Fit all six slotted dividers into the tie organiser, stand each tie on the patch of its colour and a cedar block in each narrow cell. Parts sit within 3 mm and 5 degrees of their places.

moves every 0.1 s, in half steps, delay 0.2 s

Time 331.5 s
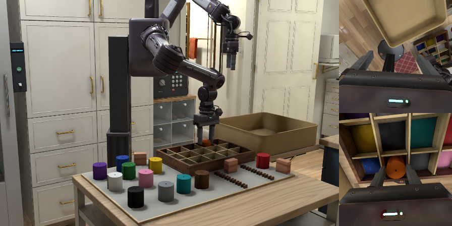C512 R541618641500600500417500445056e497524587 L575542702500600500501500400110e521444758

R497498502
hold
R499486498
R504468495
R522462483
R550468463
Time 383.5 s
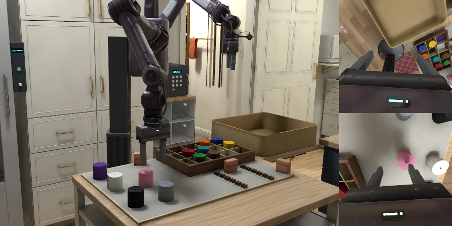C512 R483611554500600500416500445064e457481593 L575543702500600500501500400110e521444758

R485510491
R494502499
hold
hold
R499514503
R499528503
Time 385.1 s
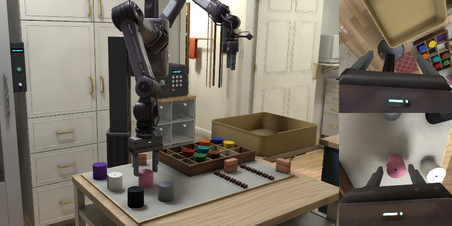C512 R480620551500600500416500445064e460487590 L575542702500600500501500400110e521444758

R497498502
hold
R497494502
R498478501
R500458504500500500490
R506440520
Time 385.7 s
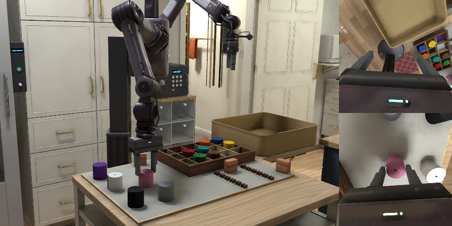C512 R480619551500600500416500445051e459485591 L575543702500600500501500400110e521444758

R512432537
R522442560e472464527
R532458579
R538476588
R538488592
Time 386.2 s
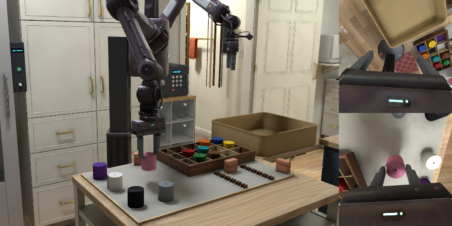C512 R485603564500600499416500445051e452474599 L575542702500600500501500400110e521444758

R538494592
R538496592e499504498
R539498594e500514493
R539500594
R538500592
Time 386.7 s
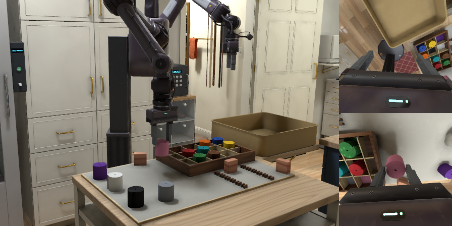C512 R496601589500600499416499445051e451473600 L575543702500600500501500400110e521444758

R535500591
R534504585
R530506576
R527510564
R520514554
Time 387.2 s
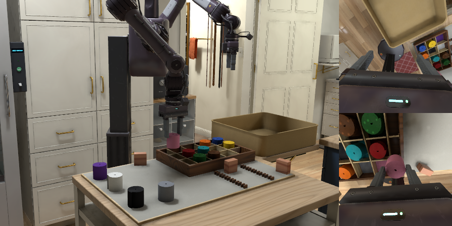C512 R506602611500600499416500445051e458479594 L575542702500600500501500400110e521444758

R513518539
R505520523
R502512511
hold
R497498502
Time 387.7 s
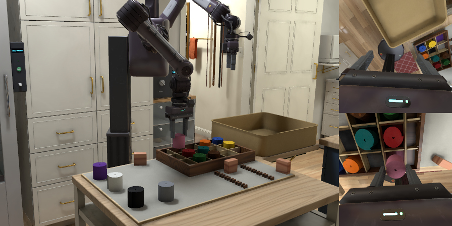C512 R511607621500600500416500445051e466487588 L575543702500600500501500400110e521444758

hold
R497500502
R497514502
R497528502
R498536501
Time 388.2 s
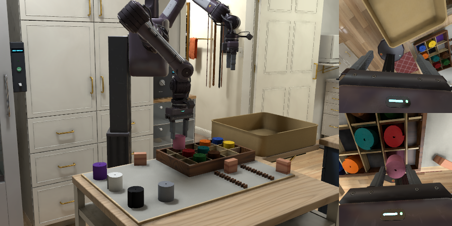C512 R510609621500600500416500445051e467488588 L575542702500600500501500400110e521444758

R497538499500500500500
R498532501
R497522502
R498510504
hold
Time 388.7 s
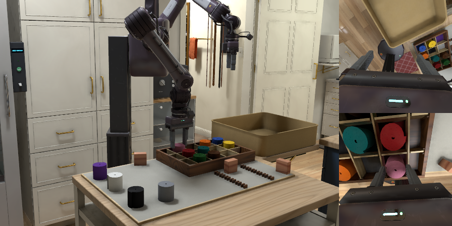C512 R510618621500600500416500445051e473493586 L575543702500600500501500400110e521444758

hold
hold
R498500501500500500513
hold
hold
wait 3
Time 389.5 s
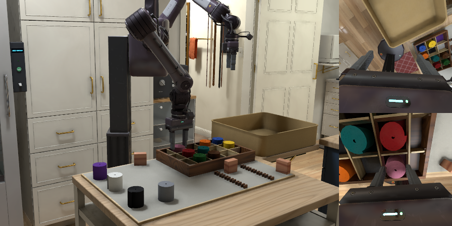C512 R510618621500600500416500445059e473494586 L575542702500600500501500400110e521444758

R498494501
R497474502
R492456498e472476511
R468462480e451456520
R438476459e444440531
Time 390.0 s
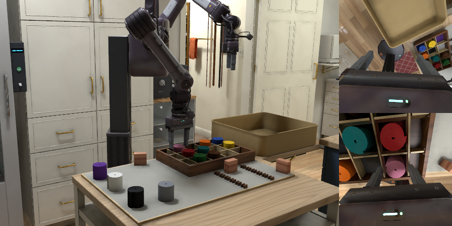C512 R510615621500600500417500445064e469490587 L575543702500600500501500400110e521444758

R420488447e448434538
R414496441e458440539
R412498438e467450538
R412498438e474460533
R410498439e481468526
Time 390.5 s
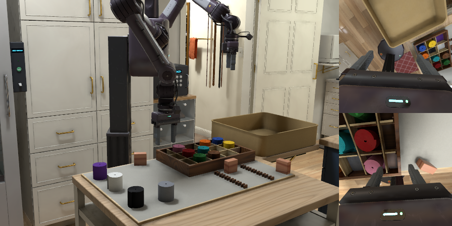C512 R492611608500600500416500445064e456474597 L575542702500600500501500400110e521444758

R410498439e487478520
R410498439e488486515
R410498439e491494508
R412498438e493500504
R413498439e493506500
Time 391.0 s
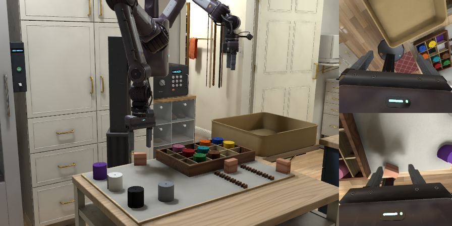C512 R467610590500600500416500445064e452467603 L575542702500600500501500400110e521444758

R418498443e493512497
R423498447e493518493
R433498455
R444500465
R460508476
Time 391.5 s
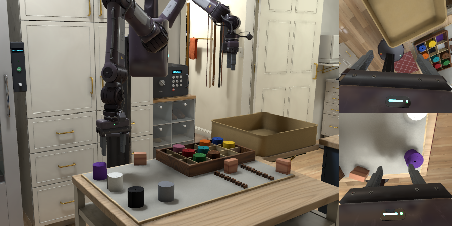C512 R443610572500600500416500445064e450470602 L575542702500600500501500400110e521444758

R476514485
R488512493
hold
hold
hold
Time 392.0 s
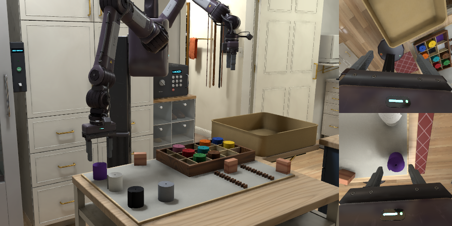C512 R437613568500600500416500445064e449474600 L575542702500600500501500400110e521444758

R497512499
R496528498
R499530498
R498524501500498500500
R497512502
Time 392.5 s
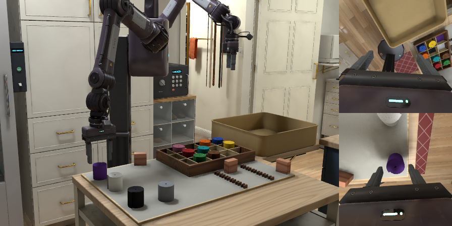C512 R437617568500600500416500445064e449478598 L575542702500600500501500400110e521444758

R499502503
hold
hold
R497498502500500500482
hold
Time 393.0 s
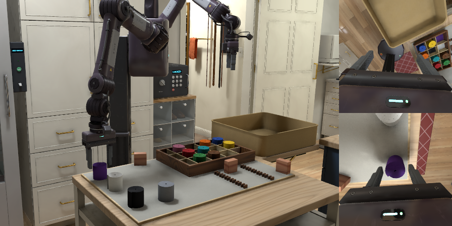C512 R437620568500600500417500445064e449480597 L575542702500600500501500400110e521444758

hold
hold
hold
R499498503500500500492
R499496503
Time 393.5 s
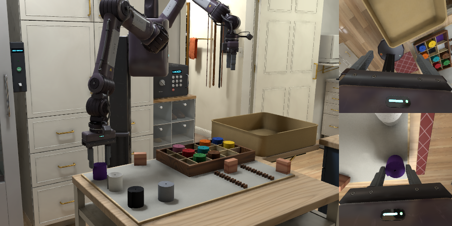C512 R437620567500600500417500445051e449480598 L575542702500600500501500400110e521444758

R498476501
R502452503
R519434511e502444529
R545428521
R569442529
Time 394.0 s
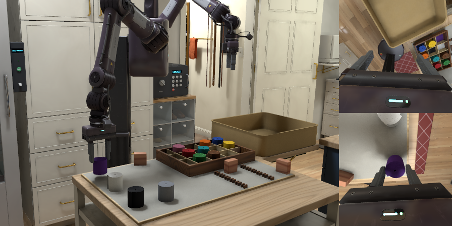C512 R439611568500600500417500444050e449472601 L575542702500600500501500400110e521444758

R589464535e540458510
R599482539e540472500
R600492540
R600498540499502498500
R598498541
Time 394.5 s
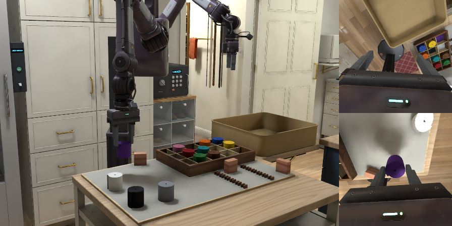C512 R467601579499600500417499445050e458460605 L575543702500600500501500400110e521444758

R599498543
R599498543502500499500
R598500541
R600500540e518534469
R600500540e520542465
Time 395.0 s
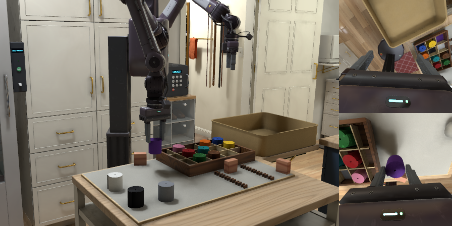C512 R492601589500600500417500445050e462463601 L575542702500600500501500400110e521444758

R600498540
R599498543
R599498543
R601500542
R600500540
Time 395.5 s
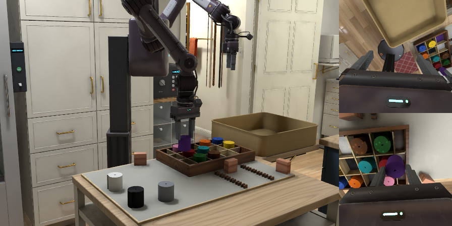C512 R521601600500600500417500445050e471476591 L575542702500600500501500400110e521444758

R598498541
R598498541
R598500541
R595500541
R578500536e572608515
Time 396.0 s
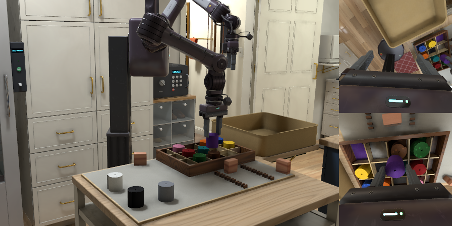C512 R552601611500600500416500445050e486504584 L575542702500600500501500400110e521444758

R562502529e563558516
R552502526e560522516
R553504523e562516519
R553512523e562518522
R544518520e551512520
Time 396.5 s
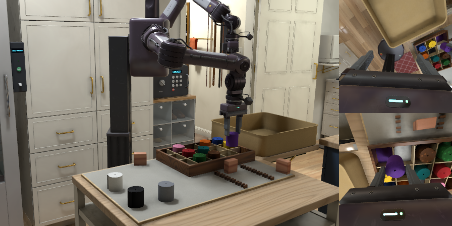C512 R568602618500600500417500445050e503520588 L575542702500600500501500400110e520443758

R528520513e536506515
R512514507e520502509
hold
hold
R497498502500500500500
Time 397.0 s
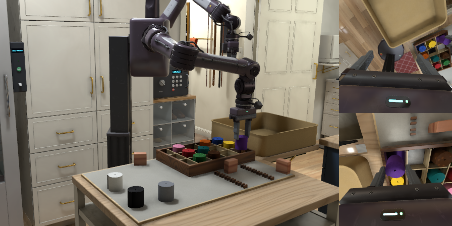C512 R576607621500600500417500445050e511521591 L575543702500600500501500400110e520444758

hold
hold
R497510502
R494524502e507500503
R494534502e510502505
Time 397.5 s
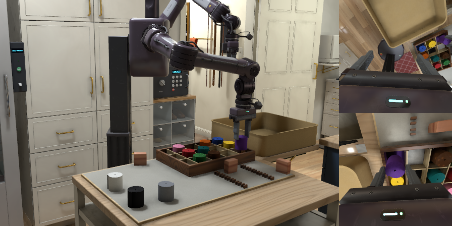C512 R576608621500600500417500445050e511522591 L575543702500600500501500400110e520444758

R497538502
R497534502
R497524502
R498512501
hold
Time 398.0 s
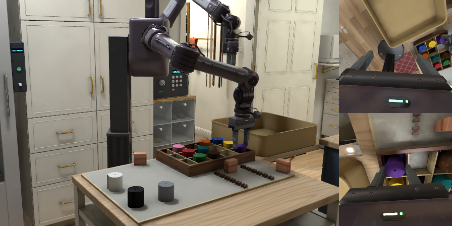C512 R575618621500600500417500445050e512523592 L575542702500600500501500400110e520444758

hold
hold
R498498501
hold
hold
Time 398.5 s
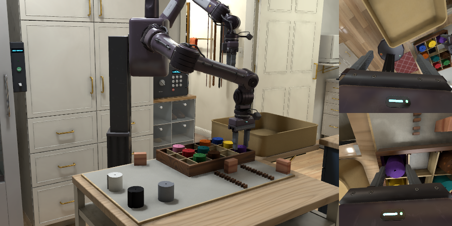C512 R575618621500600500417500445050e512523592 L575543702500600500501500400110e521444758

hold
R498498501500500500514
hold
hold
hold
hold
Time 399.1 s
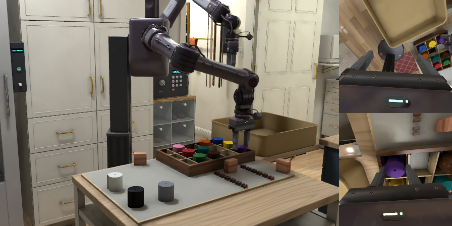C512 R575618621500600500417500445064e512523592 L575542702500600500501500400110e520444758

hold
hold
R497486502
R497466502
R483462485
R459472455
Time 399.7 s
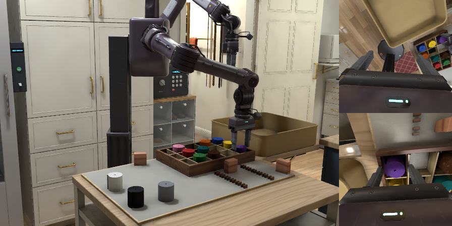C512 R575616621500600500417500445064e512522591 L575542702500600500501500400110e520444758

R439484432
R433492422
R432498420
R435498421
R435498421
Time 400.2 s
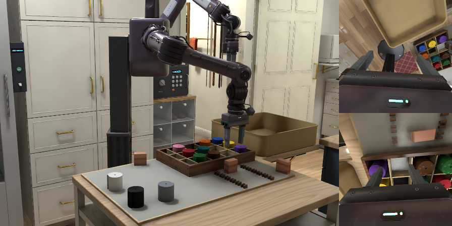C512 R562611604500600500417500445064e494513585 L575542702500600500501500400110e520444758

R433498422
R432498420
R432498420
R430498421
R432498420499500498500
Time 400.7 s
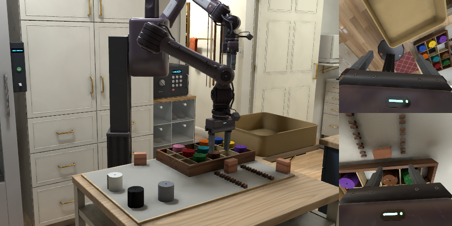C512 R544611582500600500417500445064e479502584 L575543702500600500501500400110e521444758

R432498420e470480505
R433496422e474488505
R435496421
R434498419
R432498420
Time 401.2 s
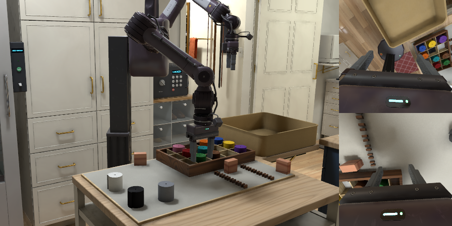C512 R525611559500600500417500445064e471495586 L575542702500600500501500400110e521444758

R432496420
R435496425
R438498430
R445500438
R454500447
